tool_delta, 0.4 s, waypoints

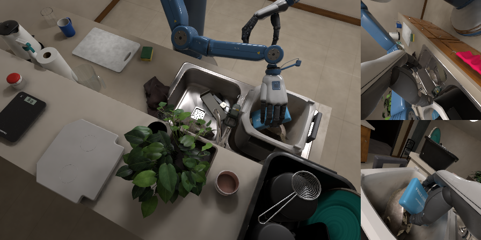R 422 942 467, 7 95 -29, -6 -29 -96, 104, tips 21 5 177, 29 130 178, 6 131 178, -17 124 173, -40 126 155. L 379 826 814, -10 74 -67, 90 -21 -37, 110, tips 21 0 177, 30 -132 178, 5 -132 178, -18 -133 173, -39 -135 152. Camera 1242, -2 91 42, 100 2 0

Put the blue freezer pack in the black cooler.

R496490531500500500485t502538497i500477500m500489499r500500500l500500500 L500499500500500500499t500500500i500500500m500500500r500500500l500500500
